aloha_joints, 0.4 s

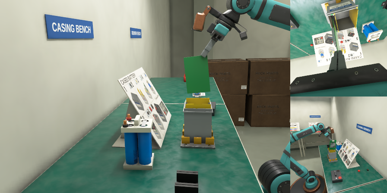R joints -12 -35 106 -5 75 8, 380 49 340, 56 4 -83, -6 100 0, 1. Camera 350 1092 403, 25 -94 -22, -97 -25 -4
[-0.206, -0.613, 1.849, -0.080, 1.312, 0.141, 0.01]

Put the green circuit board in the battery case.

[-0.203, -0.617, 1.864, -0.084, 1.301, 0.141, 0.00]
